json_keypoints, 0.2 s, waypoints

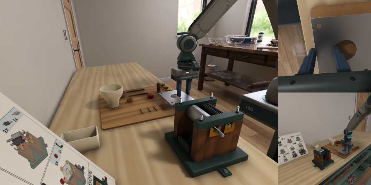R 449 -188 54, 0 0 -100, 100 -2 0, 35. Base. Camera 824 374 342, -25 -89 -39, -95 30 -6
{"arm": {"points": [449.2, -187.3, 174.2, 421.6, -187.2, 54.3, 476.1, -188.3, 54.2]}, "base": [0.0, 0.0, 0.000]}

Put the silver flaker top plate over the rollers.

{"arm": {"points": [450.8, -183.3, 196.1, 429.1, -183.3, 76.0, 473.3, -182.8, 76.2]}}
